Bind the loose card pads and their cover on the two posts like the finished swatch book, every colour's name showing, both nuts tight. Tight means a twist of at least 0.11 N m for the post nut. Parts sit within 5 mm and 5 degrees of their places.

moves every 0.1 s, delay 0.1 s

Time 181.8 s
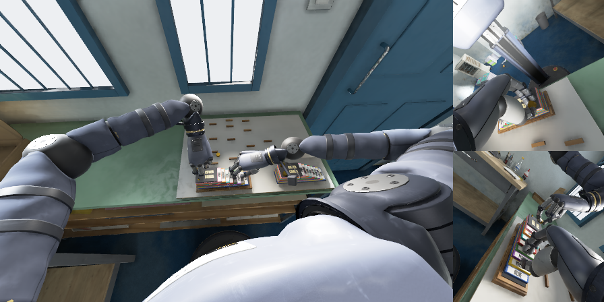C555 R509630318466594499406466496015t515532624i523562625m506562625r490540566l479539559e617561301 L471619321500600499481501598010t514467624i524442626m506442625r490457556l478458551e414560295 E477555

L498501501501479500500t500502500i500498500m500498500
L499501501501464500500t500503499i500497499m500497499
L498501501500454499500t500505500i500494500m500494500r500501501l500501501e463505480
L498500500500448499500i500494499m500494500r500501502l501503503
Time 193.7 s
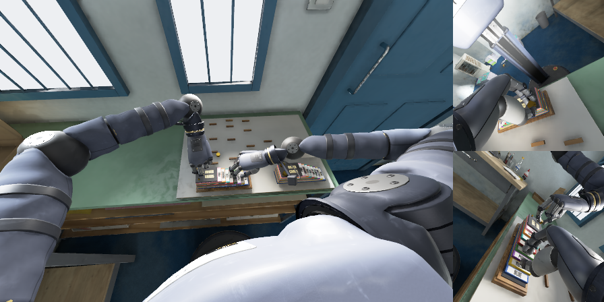C555 R509630318466594499406466496015t515532624i523561625m507562625r490540566l479539559e617561301 L471620321500600500480500598010t516467624i525442626m506441625r490457556l478458551e414558296 E477555

Rm500509503 L499501500500463500500t500503499i499497499m500496499e471504486
L499501501500453500500t500505500i500492499m500494500r500500502l500501501
R498504499 L499500500500448500500t499503500i500492499r500500504l500502504e458501475
L498500500500447499500i500495500m500497501r500501503l501503504
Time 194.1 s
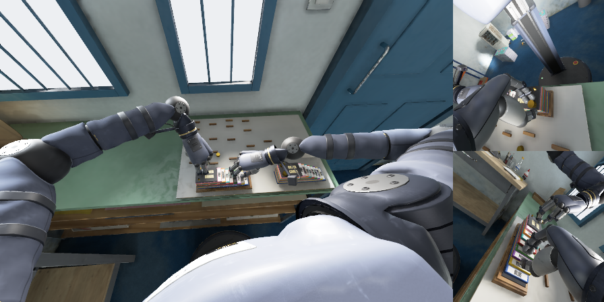C555 R509630318466594499406466496015t515532624i523561625m506562625r490540566l479539559e617561301 L472620321499600500436499577018t516471624i524438625m506437625r490458557l478458551e403560291 E477555

L498500500501447499500m500498500r500501506l501501505e461492472
L499500500501448499500m500499500
L499499500500451499500i500501500r500501504l500500503e476476481
L499500499500459499500r500500502
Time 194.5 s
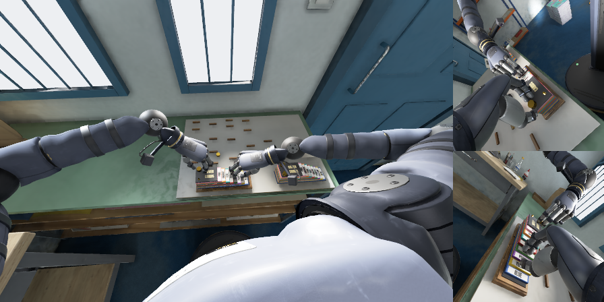C555 R509630318466594499406466496015t515532624i523561625m506562625r490540566l479539559e617561301 L472619322499600500400499509025t515473624i524433625m506434625r490459563l479460557e387556280 E477555

Rm501509504 L499500499500465500500r500500502l500500502
Re499503501 L500501499500467500500e493497493
L500500499500466500500l501500501e493525490
R498504500 L499500500500464499500e496542489
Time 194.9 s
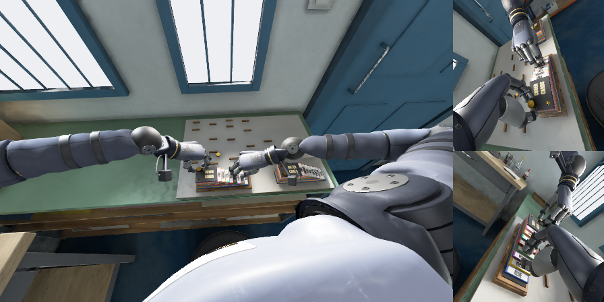C555 R509630318466594499406466496015t515532624i523561625m506562625r490540566l479539559e617561301 L471620321499600500411499455024t515473624i524433625m506434625r490460566l478460559e382549276 E477555

L498500502501461500500
L499500502501456500500
R499503500 L500500502501451500500
L500501501500448500500
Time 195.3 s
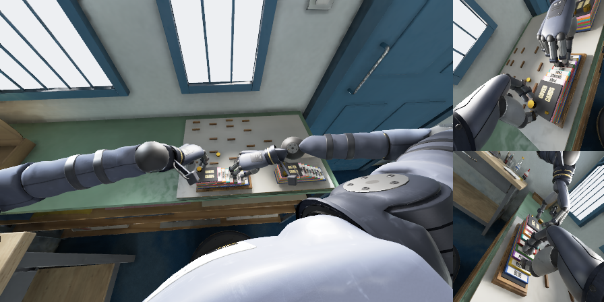C555 R509630318466594499406466496014t515532624i523561625m506561625r490540566l479539559e617561301 L472620321500600500451500413024t515473624i524433625m506434625r490460566l479461559e383564274 E477555

R499504500 L500500501500450501500e537522525
L499500500500468501500
hold
hold
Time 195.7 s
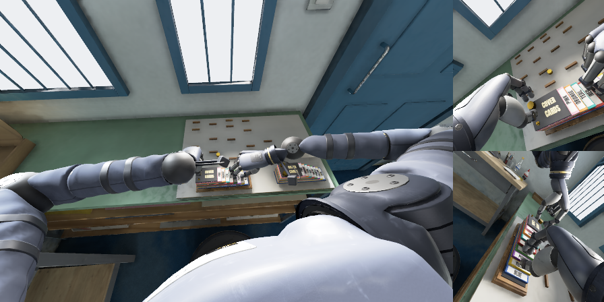C555 R509630318466594499406466495015t515532624i523561625m506562626r490540566l479539559e617561301 L471619321501600500513500401024t515473624i524433625m506434625r490460566l479461559e394573281 E477555

L499501500
Lt500497500i500503500m500504500
Li500504500
Rm500509503 L499501500t500497500i499504500m500505500
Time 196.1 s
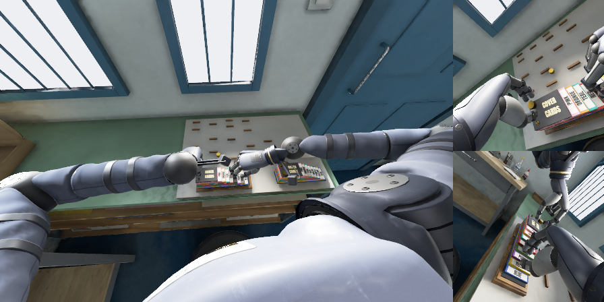C555 R509630318466594499406466495015t515532624i523561625m506562626r490540566l479539559e617561301 L472620321500600500515500401023t515472624i524434625m506434625r490460566l479461559e395573282 E477555

R498503499 L498501500499501500500t500497500i499504500m500505500
L498501500499502500500i500504500m500505500
Lt500497500i500504500m500505500
R499502500 L499500500500503500500t500502500i500504500m500505500
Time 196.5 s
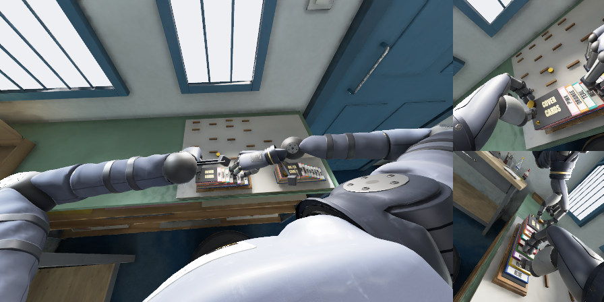C555 R509630318466594499406466496015t515532624i523561625m506562625r490540566l479539559e617561301 L471620321500600499513499401014t515469624i524439625m506441625r490460566l479461559e395573281 E477555

R499503500 L499500500500510500500t499500500i499500500m500501500
L500500500500520500500t500493498i499502499m500503498r500500499l500500499
L500501500500536500500t501486496i499505497m500506496r500500497l500500497e474483484
L499501500500548500500t501488497i500506498m500505497
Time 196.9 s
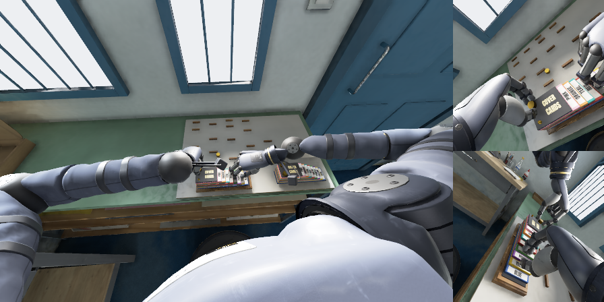C555 R509630318466594499406466495015t515532624i523561625m506562625r490540566l479539559e617561301 L471620321499600499498499400012t515469624i523441625m506443626r490460566l479461559e391572279 E477555

R498504500 L499500499500549499500m500506497r500500497l501500497e476469485
L500500499499545499500t500488496i499506498r500500497l501499498
R499503500m501509503 L500500500499542499500t500486495i498508497m499508496l501499498
L499500500499538499500r500500497l500500498
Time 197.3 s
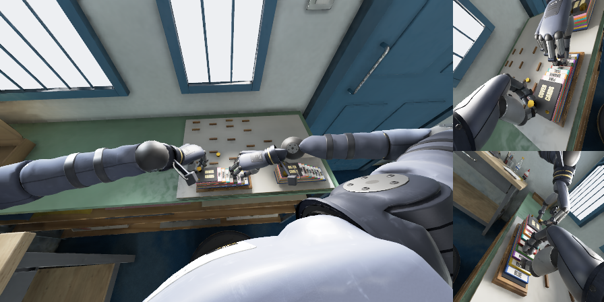C555 R509630318466594499406466495015t515532624i523561625m506562625r490540566l479539559e617561301 L471620321498600499434498425010t516467624i524441625m507442625r490460562l479460556e381559274 E477555

L499500500500535499500l500500498
L499500500500535499500r500499497l500500498
L499500500500537500500e510504510
R498504500 L499500500500539500500r500499498l500499498
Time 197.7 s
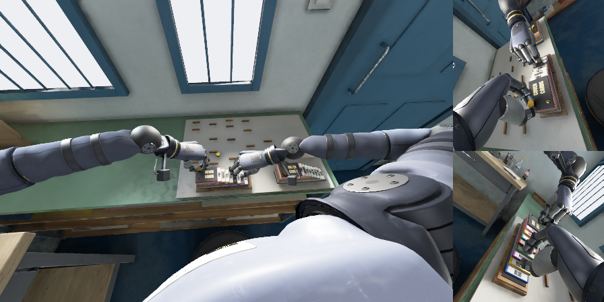C555 R509630318466594499406466496015t515532624i523561625m506562625r490540566l479539559e617561301 L471620321499600500405499470009t516466623i524441625m506443625r490460559l479460553e382554276 E477555

L499500500500543500500e520513517
L499500500499550499500
Ri501501500m500508504 L499500500499554500500t500487496r499499499l500499499e537508528
L499500500500555500500e541500529
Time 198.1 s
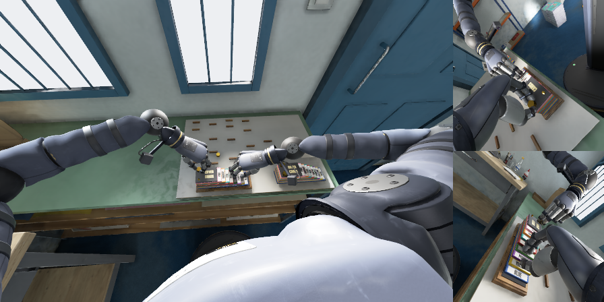C555 R509630318466594499406466495015t515532624i523561625m507562625r490540566l479539559e617561301 L471620321499600500406499534009t516466623i524441625m506443625r490459557l478459551e391560283 E477555

L499500500500556500500
L499500500500556500500e544494524
L499500500499545500500
L498500500499523501500
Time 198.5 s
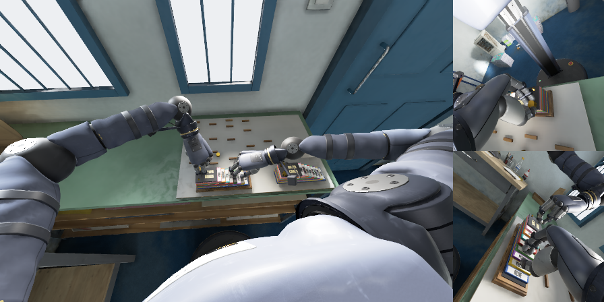C555 R509630318466594499406466495015t515532624i524562625m506562625r490540566l479539559e617561301 L471620321500600500461500592009t515466624i524441625m506443624r490458556l478458551e409559294 E477555

L498500500500507501500m500506498r500499500
hold
hold
R499503500 L497500501501499500500t500492498i499504499m500503499
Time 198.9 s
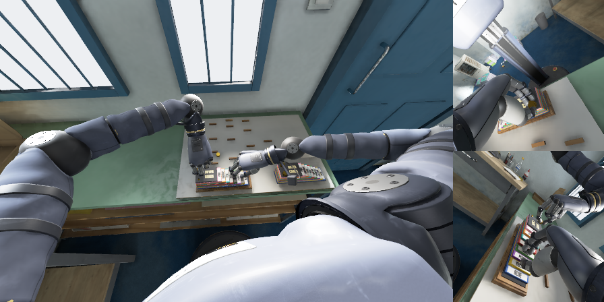C555 R509630318466594499406466495015t515532624i524562625m506562625r490540566l479539559e617561301 L472620321499600499482501598009t515467624i524442625m506444625r490457556l478458551e414558296 E477555

L497500501501496499500t500499500i500501500m500500499
R498504500 L497500500501482499500t500501500i500499500m500499500
Rm501508503 L497500500500467500500t500503500i500498500m500498500e474503488
L497501501500456500500t500504500i500496500m500497500
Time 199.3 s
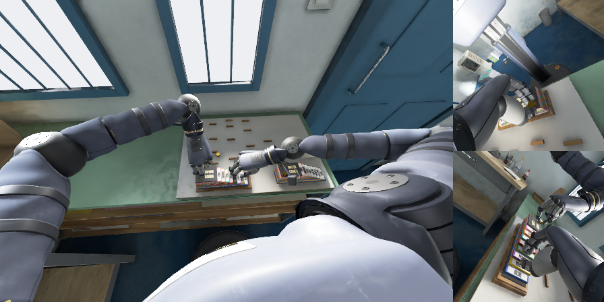C555 R509630318466594499406466495015t515532624i524562625m506562626r490540566l479539559e617561301 L471620321500600500471500596012t515468624i524440625m506442625r490457556l478458551e411559295 E477555

L498501501500449500500t501504500i500496500m500497499e459503476
L499500500500445499500t500502500m500498499
Ri499500500 L499499500500445499500m500499499e459495471
L499500500500446499500i500499500m500498500r500501501l500500501
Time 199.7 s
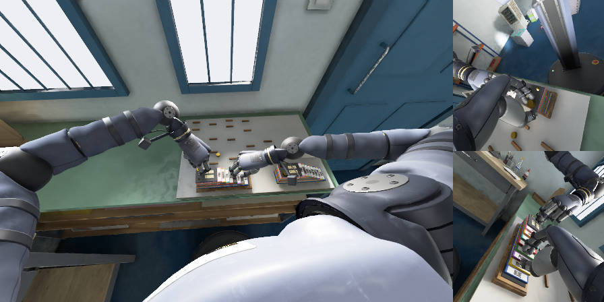C555 R509630318466594499406466495015t515532624i524562625m507562625r490540566l479539559e617561301 L471620321499600500416499554020t515472624i524436625m506438625r490457556l478458550e395560286 E477555

Rm500509503 L499500500501448499500i500499500m500497500r500502503l500502504e472478478
L500499500501454498500i500499500m500497501r500502504l500501503e481471485
L500499500501462498500t500501500i500498500r500503503l501503503
Ri501500500e499503501 L500500499500466499500r500501505l501502503e493490493
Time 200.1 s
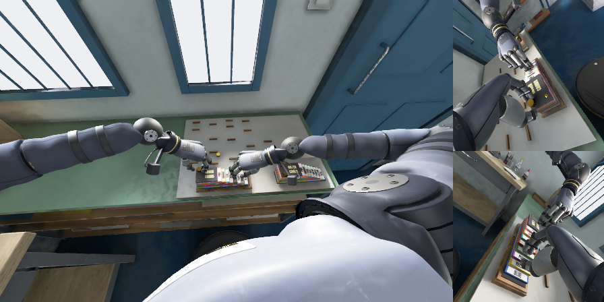C555 R509630318466594499406466495015t515532624i523562625m506561625r490540566l479539559e617561301 L471620322498600500402499482022t515472624i524435625m506435625r490459559l478459553e384552278 E477555

L500500499500467499500m501499500l501501503e492516490
L500500500500465499500r500499503l501500503e494536489
L499500501500463499500r500500502e499539492
L499500501501457500500r500500502l500500502
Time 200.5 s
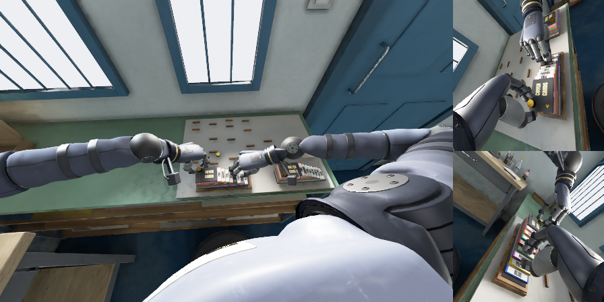C555 R509630318466594499406466495015t515532624i524562625m506562625r490540566l479539559e617561301 L471620321499600499423499437024t515473624i524434625m506434625r490460564l479461557e380556274 E477555

L499500501501450500500
L500499502500447500500
Rm501509504 L500500501500447500500l500500501e537524525
L500500500500462501500
